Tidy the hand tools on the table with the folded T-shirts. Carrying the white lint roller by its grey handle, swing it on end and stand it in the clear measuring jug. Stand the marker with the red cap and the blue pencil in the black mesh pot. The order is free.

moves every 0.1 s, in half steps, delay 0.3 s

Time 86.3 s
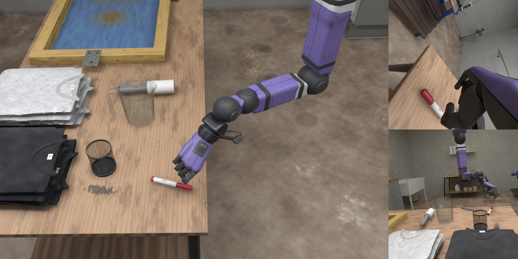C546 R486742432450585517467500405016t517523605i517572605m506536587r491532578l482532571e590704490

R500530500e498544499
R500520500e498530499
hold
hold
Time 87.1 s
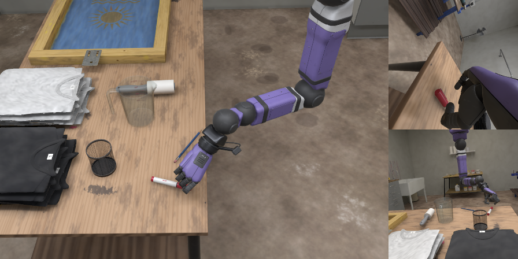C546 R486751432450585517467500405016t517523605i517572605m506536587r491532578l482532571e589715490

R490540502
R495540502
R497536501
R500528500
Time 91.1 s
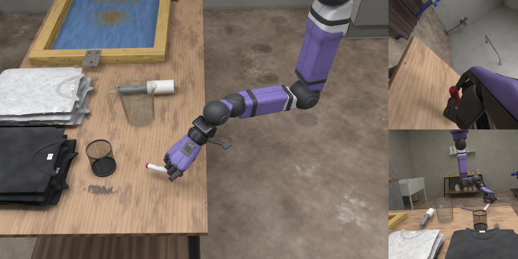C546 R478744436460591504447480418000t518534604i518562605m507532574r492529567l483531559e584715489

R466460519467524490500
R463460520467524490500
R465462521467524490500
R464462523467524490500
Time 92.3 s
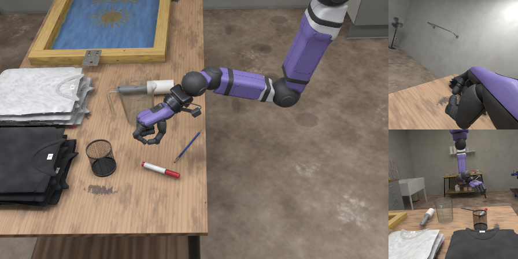C546 R456721446471586457412459476000t518539603i520554602m507534580r491530573l483531565e568712490

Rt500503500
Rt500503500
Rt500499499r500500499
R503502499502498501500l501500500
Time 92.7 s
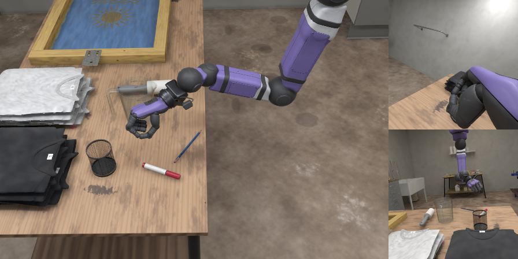C546 R453718447471582451410460486000t517541604i520553603m507536586r491532579l482532570e567712491

R505506498506496501500t500494500i499505501
R510512498511492501500t500488501i498515502
R515518496516488503500t499484501i498518503l500500501
R520522496520484505500t499488501i498513501
R525526494524480505500t500493501
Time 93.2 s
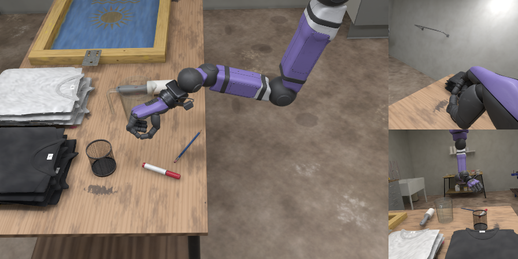C546 R454719447472584454410460482000t517536604i519559604m507536587r491532578l482532570e567712490

R525528494527478504500t500497499
R528532494529478505500
R529534492530478506500
R530534493530478506500
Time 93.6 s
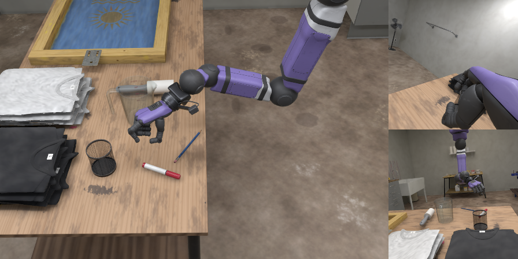C546 R458724447473589462414460467015t517524605i517572605m507536587r491532578l482532570e568712491

R526532493530476506500
R526534493529476505500
R526536493529476505500
R528538494528476507500
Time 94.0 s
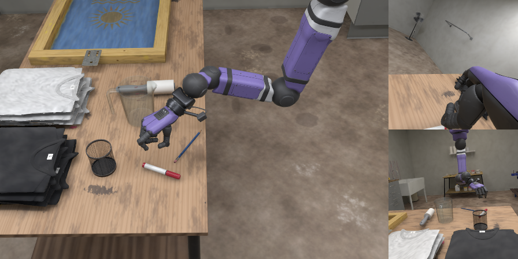C546 R464731446474594477423466447016t517523604i517572605m507536587r491532578l482532570e570713490

R526538493530476508500
R526538493530478506500
R521534493529480505500
R521534494526480506500
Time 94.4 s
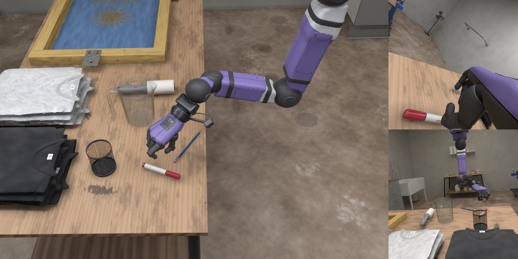C546 R469738445472596492435475428016t517523604i517572605m507536587r491532578l482532570e572713489

R518532495524482505500
R515530496521484503500
R511526496518486504500
R510522498516488503500
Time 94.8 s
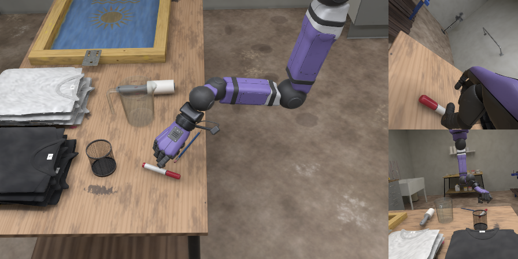C546 R474745444468594506447487416016t517523604i517572605m507536587r491532578l482532570e576714489

R508518497513490502500
R504514497510492503500
R502510501508494502500
hold
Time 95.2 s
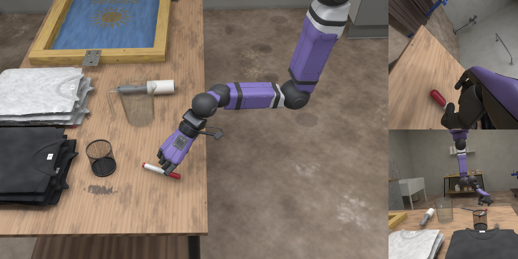C546 R476750444464592514456497410016t517523604i517572605m507536587r491532578l482532570e577714488

R500500500
hold
hold
R498514499
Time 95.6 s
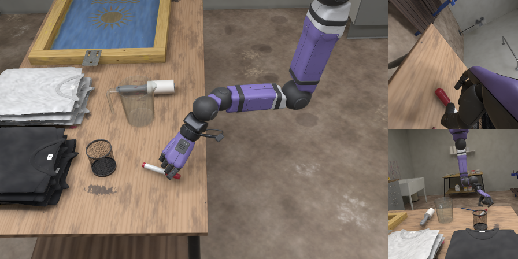C546 R476752444463591517459500409016t517523604i517572605m507536587r491532578l482532570e578714488

R498528499
R501538498
R502534501
R502530501
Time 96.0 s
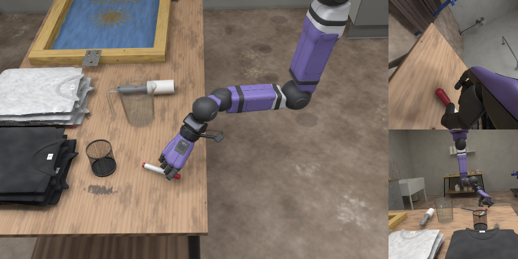C546 R476755444463591517459500409016t517523604i517572605m507536587r491532578l482532570e578714488

R500524500
R500518500
R500512500
Ri500501501
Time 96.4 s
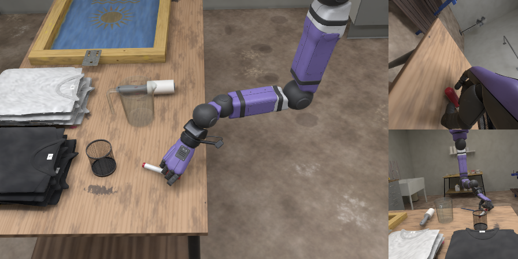C546 R476760444463591517459500409016t517523604i517572605m507536587r491532578l482532570e580714488

R502508501
hold
Ri499502502
Ri499503502
R504506502i499503503
R504504502i499504503
R504504502t501505500i500497502
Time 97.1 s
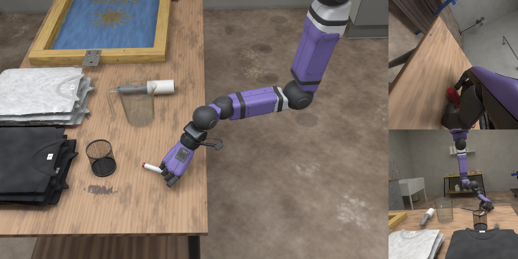C546 R476761444463591516459499409016t517523604i517571604m507536587r491532578l482532570e580714488

R504504502i501496501
Ri501495500
Rt501503500i501495499
Rt500502500i501495499
Rt500502500i501495500
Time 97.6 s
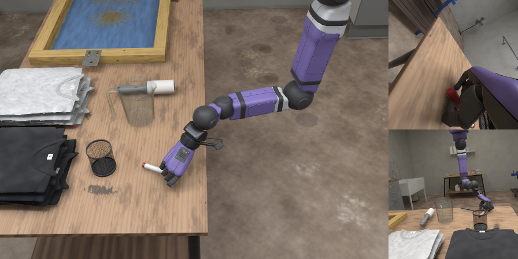C546 R476761444463591516459500409010t517527604i518568605m507536587r491532578l482532570e580714488

Rt500502500
Rt500503500i500496500
Rt500503500i500495500
Rt500503500i501495499
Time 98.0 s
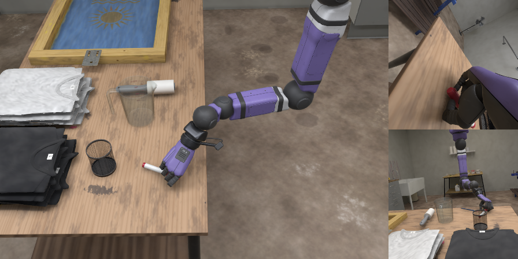C546 R476761444463591516459500409005t518530604i518564605m507536587r491532578l482532570e580714488

Rt500500499i500499499
Rt501503498i501497498m500499498r500499497l501500498
R503504504500500500500t501506497i501494497m500498496r500499496l502499496
Rt500507497i501493497m500498496r500499496
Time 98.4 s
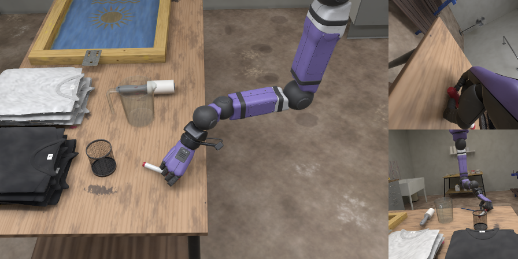C546 R476761444463591517459500409003t518531604i518562604m507536587r491532578l482532570e580714488

R502496501t500508497i501492497m500498496r500499496l502499496
R499484502498502499500m500498496r500499496l501499496
R495470502496504498500t500506497i501493497m500498496r500499496l501499496
R489460504492508498500t501503498i501495498m500499496r500499496l501500496
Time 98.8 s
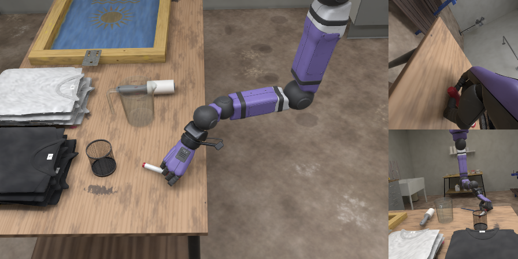C546 R477761444463591516459500409000t518533604i519561604m507534582r491530574l483531565e580714488

R486458506487512496500i501496498m500499496r500499496
R487460509480516495500m500499496r500499496
R482460509477518493500m500500497r500500496l500501499
R480460508472522493500t499502499
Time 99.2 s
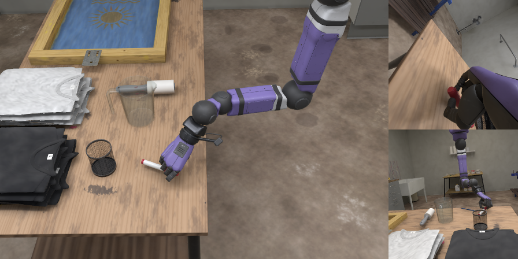C546 R475754444465593513454496411000t518533604i519561605m507532577r492529570l484530561e578714488

R475458510470524492500
R476458513470524492500
R473458514469524491500
R473460514468524493500
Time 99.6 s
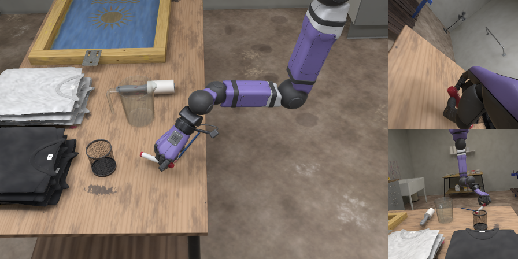C546 R471746446471596501441483421000t518533604i519562605m507532574r492529568l483531559e574714489

R471460513468524493500
R471460513468524493500
R471462515466524492500
R471462515466522492500
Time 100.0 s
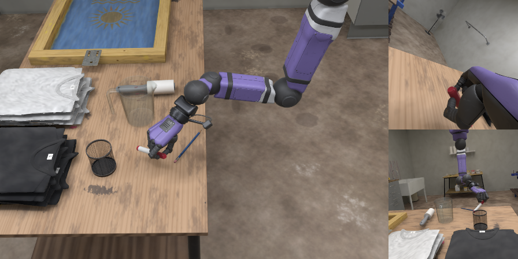C546 R466738448475596485428471437000t518533604i519562605m507532574r492529568l483531559e570713490

R471464515466522492500
R469464514468522493500
R471466515468522493500
R469464514466522492500
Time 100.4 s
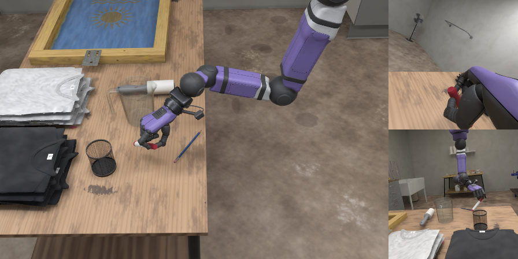C546 R460730450476591467418463457000t518533604i519562605m507532574r492529568l483531559e567712492

R468466515466522492500
R469468514466520492500
R468468515466520492500
R465468516466520492500
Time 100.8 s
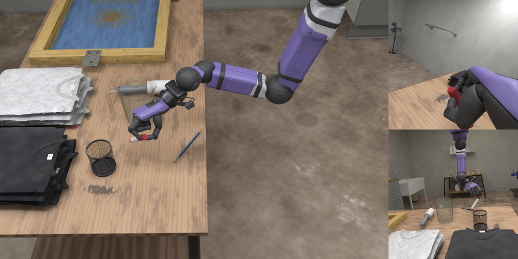C546 R453722452475582448410461482000t518533604i519562605m507532574r492529568l483531559e564711493

R466468515465520494500
R466470515465520494500
R466472515465520494500
R463472515465520494500
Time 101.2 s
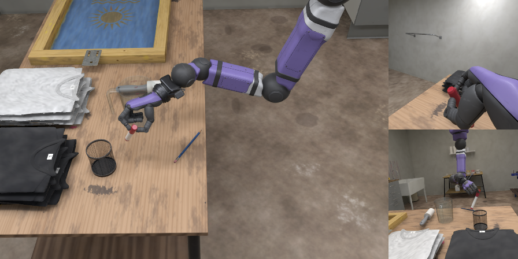C546 R446715455471569434407464504000t518533604i519562605m507532574r492529568l483531559e562711494

R463474515463520493500
R462476515464518491500
R462476515466518492500
R462478515467518495500
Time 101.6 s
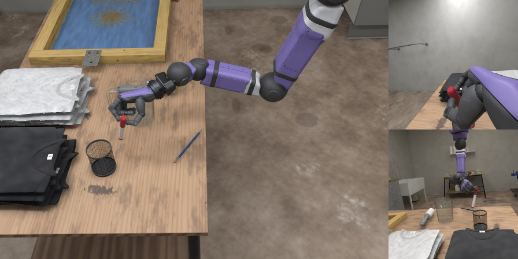C546 R438709457464552423407473525000t518533604i519562605m507532574r492529568l483531559e560710494

R464484514467516495500
R467488513470514494500
R468490511473512496500
R471494510477512497500
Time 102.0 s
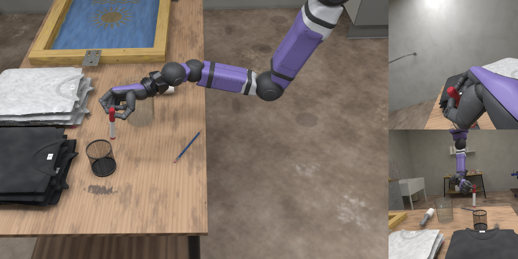C546 R431704460457536417410485540000t518533604i519562605m507532574r492529568l483531559e557709494

R473498509479510497500
R478500509482508496500
R483504507486508497500
R486504506487506498500
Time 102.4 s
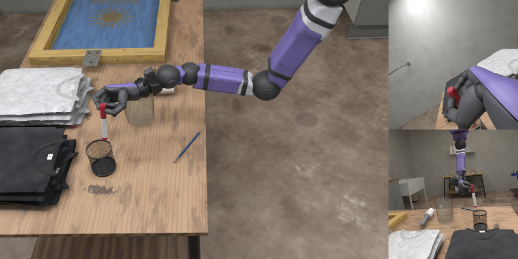C546 R425703461452525416412494548000t518533604i519562605m507532574r492529568l483531559e554708494

R490504502492504498500
hold
hold
hold
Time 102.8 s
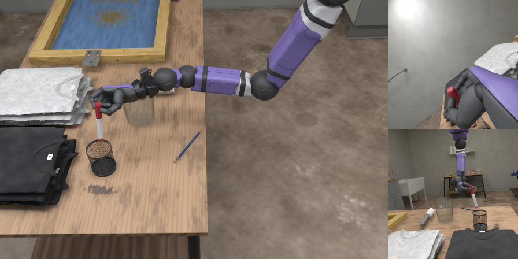C546 R422703463449518416414500551000t518533604i519562605m507532574r492529568l483531559e552707493

hold
R499512497499500502500
R499526493496500503500
R500540491496500503500
R499548493496500505500
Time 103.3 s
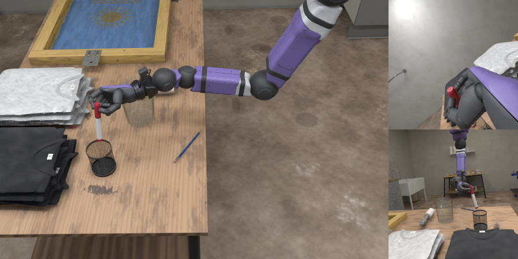C546 R422705462449517416414500552000t518533604i519562605m507532574r492529568l483531559e552707493

R498558495496500505500
R500566496496500505500
R498564495496500503500
R498558495t501503498i501495497r500500498
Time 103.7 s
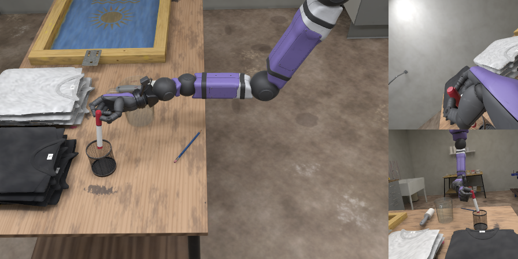C546 R422713461449514415414499552000t518533604i519562605m507532574r492529568l483531559e553708493

R495550496499502502500i501494497m500500498r500500497
R495544496t501502499i501495498
R497536496m500500499
R497528496
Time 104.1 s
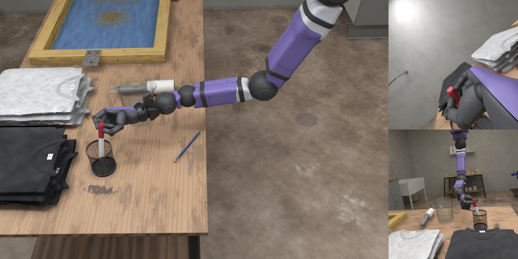C546 R421725460448511415415498552000t518533604i519561604m507532574r492529567l483531559e551707492

R499522497
R499514497m500500501
R499506497r500500499
hold
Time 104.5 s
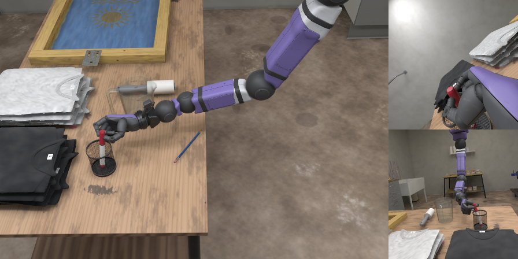C546 R421731459448511415415498552000t519533604i519561605m507532573r492529567l483531559e549706492

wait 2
Rt500502499i500497498
Rt500501499i500499499r500500499
Rt500499500i500501500r499500500l500500499
Rt500497500i500502500r499500500l500500499
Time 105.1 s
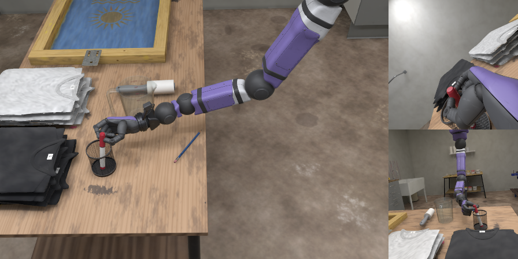C546 R421732459448511415415498552000t519533604i519561605m507532574r492529567l483531559e549706492

Rt500496501i500503500r500500499l500500501
Rt500495500i500504500r501500500l500500501
Rt499490501i499510500m500501506r500500503l500500502
Rt498492501i498509500m500503509r500502505l500500506
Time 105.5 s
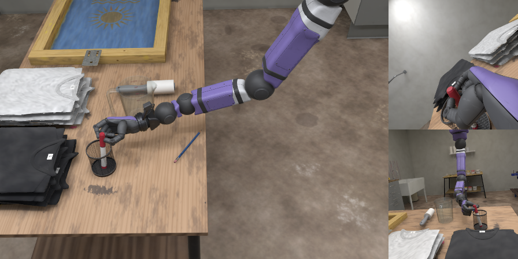C546 R421732459448511415415498552003t519530605i519564605m507532574r491529567l483531558e549706492

Rt498495500m499503509r499501506l500500505
Rt499499499m499502507r499502505l500501508
Rm500501504
R504488506m500501503r500501503l500501506
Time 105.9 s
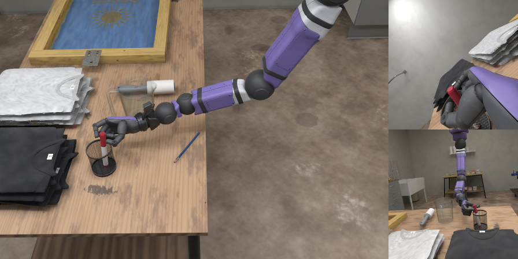C546 R421732459448511415415498552017t517521606i517573605m507534580r492530571l482531562e549706492

R507476512
R511460519r500500501
R513452520r500500501
R513450520
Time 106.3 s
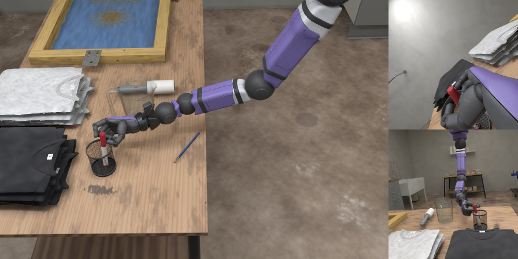C546 R421730460448511415415498552019t517521605i517575605m506536586r491532577l482532569e550706492

R511458519
R506474510
hold
hold
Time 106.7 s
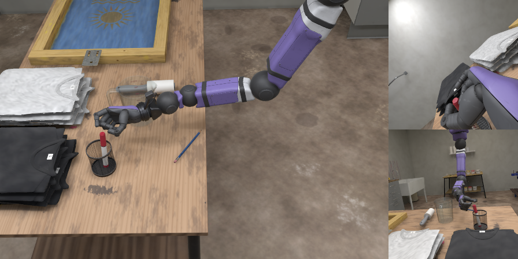C546 R424721464448512415415498552019t517521605i517575605m506536586r491532578l482532570e555708493

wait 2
Rt500500501i500501502
Rt501495506i499507509
Rt502485514i498518514
Rt499476515i499523511
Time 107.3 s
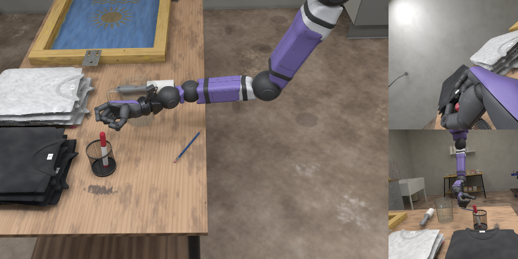C546 R424719464448511415415498552019t517521605i517575605m506536586r491532578l482532570e555708493

Rt496475510
Rt499484504
Rt501492501i501505499
Ri500504499
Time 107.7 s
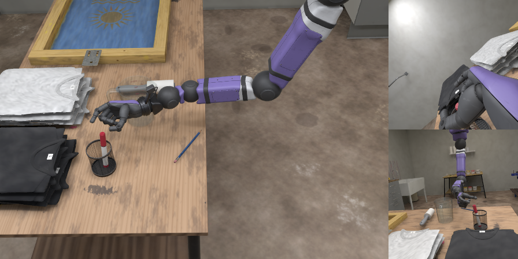C546 R424719464448511415415498552054t516498621i515598620m506536586r491532578l482532570e555708493

Rt498499499
R497492505502502496500t498509500i500494502
R491480513505506494500t499512500i500489503
R485466526509510491500t500512500
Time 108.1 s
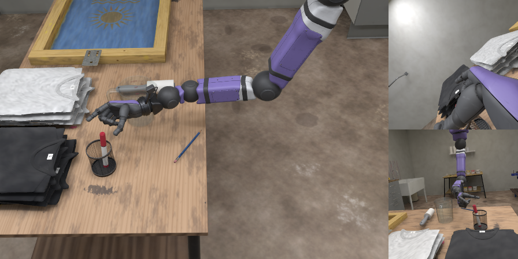C546 R424719464448511415415498552064t517491622i516603619m506536586r491532578l482532570e555708493

R482456538511516487500t500511500i500490502
R482452556513520482500t499511500i499492502
R482452573515522478500t499509500i499493501
R482460591516524477500t500507500i500490501
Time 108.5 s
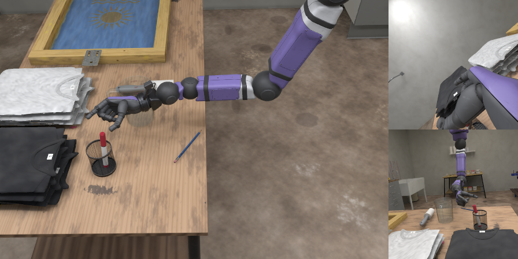C546 R422715468445517419417500556047t516503622i516593621m506536586r491532578l482532570e555708494

R483470603517526475500t500505500i500495501
R487484607516526472500t500504500i500494500
R493498610516524472500t500500499i500493500m500500499r500499499
R497510610514524471500t500496500i500501500m500500501
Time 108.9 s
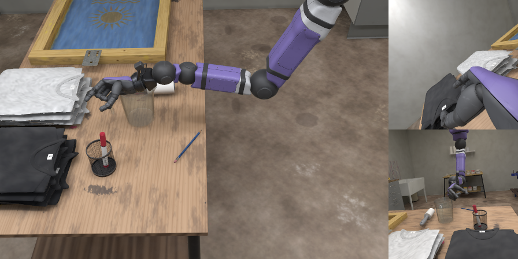C546 R417707487436537433429505571029t515514622i515581623m506536586r491532578l482532570e551706496

R501518607513524469500t500500499i499500500
R505524603513524469500t500501500i500498500m500500501
R507530599513524469500t501511498i502482498m500499497r500499497l501500499
R513542596511524468500t500500501i500502500m500500499r500500499l500501501
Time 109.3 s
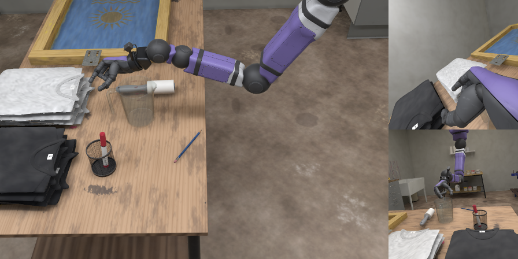C546 R416708507435553446442510581029t515514622i515579623m506536587r491531578l482532570e545703500

R513544591509524469500t500500501i500505500r500500501
R518550587507524468500i499509500m500501501r500500501
R519556579506524465500
R522562569505524467500
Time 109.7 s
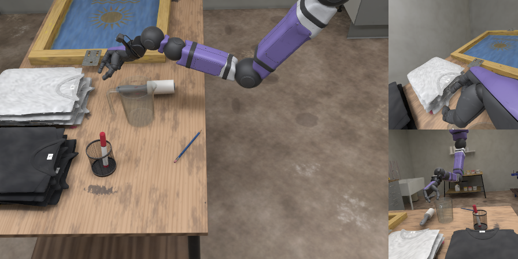C546 R418715527441571461458514590021t515519622i516573623m506536586r491531577l482532570e538699502

R521562557504522469500
R523562545503520470500
R517556533503518475500
R516554521502516479500
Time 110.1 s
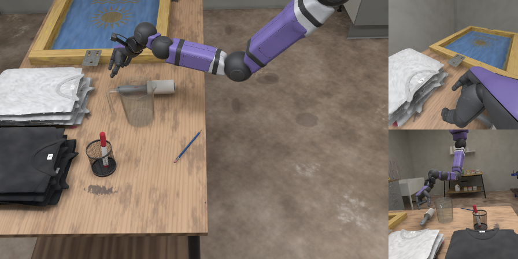C546 R423728544454585473479519596025t515517622i515578623m506536586r491531579l482533571e529692503

R515548514500514482500
R511538510501510485500
R507530504499508488500
R506522501499506493500
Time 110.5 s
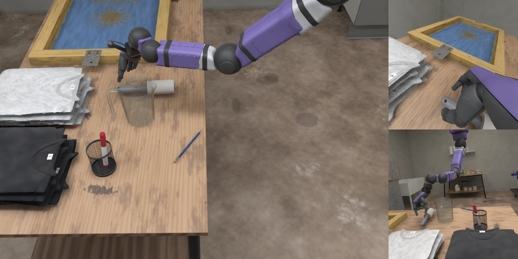C546 R427739549465591478492520598025t515517622i515578623m506536587r491531579l482533571e522686503

hold
R502504501501500498500
hold
hold
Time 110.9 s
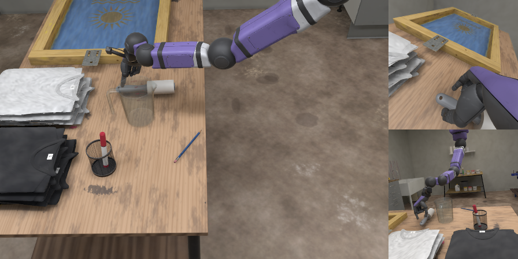C546 R428744550469593479497521598025t515517622i515578623m506536587r491531579l482533571e519683504

R504514500
R509530500
R512540499
R507538499
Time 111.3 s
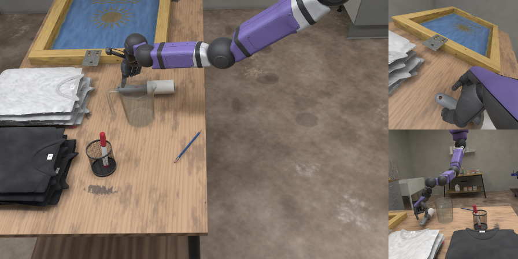C546 R428744550470593479497521598025t515517622i515578623m506536587r491531579l482533571e519682504

R502530501
R502522501
hold
hold
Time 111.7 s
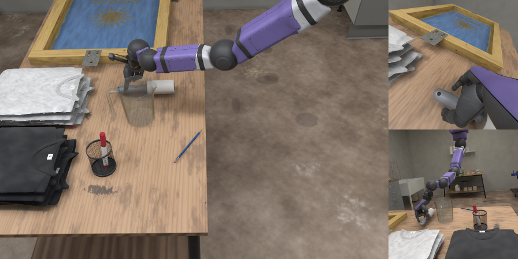C546 R430751550470593479497521598025t515517622i515578623m506536587r491531579l482533571e521684504

hold
hold
Rt500507499i500495500
Ri500494500
Rt500506500
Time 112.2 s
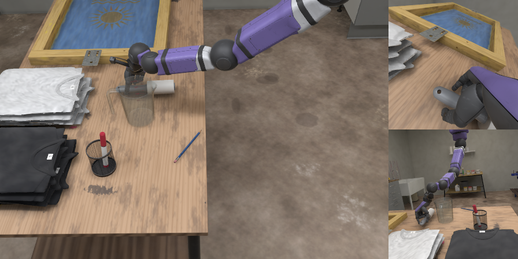C546 R430753550470593479497521598025t515517622i515578623m506536587r491531579l482533571e521685504

Rt500503500i500496500
Rt500503500
Rt500504500i500497500
Rt500504500i500497500
